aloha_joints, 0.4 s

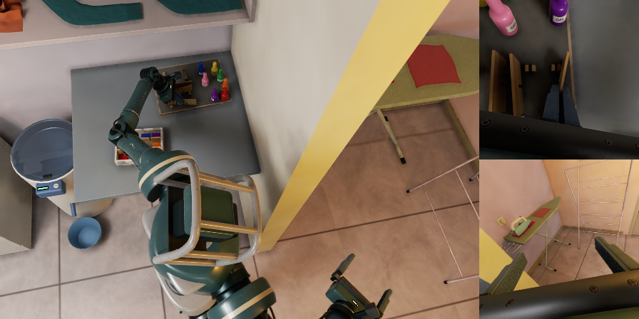R joints 23 67 41 142 -94 90 33, 353 -315 485, 91 24 -33, 24 -97 -5, 110. L joints -25 56 42 64 -91 79 -78, 293 658 40, 46 -27 -85, -50 -87 0, 4. Torso joints 483. Base. Camera -42 -220 1433, 27 33 -91, 85 -52 6
[-0.440, 0.973, 0.731, 1.124, -1.589, 1.376, -1.368, 0.03, 0.406, 1.162, 0.719, 2.479, -1.649, 1.564, 0.581, 1.00, 0.483, 0.000, 0.000, 0.000]

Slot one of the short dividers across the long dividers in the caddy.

[-0.481, 0.982, 0.784, 1.170, -1.583, 1.400, -1.328, 0.00, 0.405, 1.161, 0.721, 2.479, -1.649, 1.565, 0.580, 1.00, 0.483, 0.000, 0.000, 0.000]
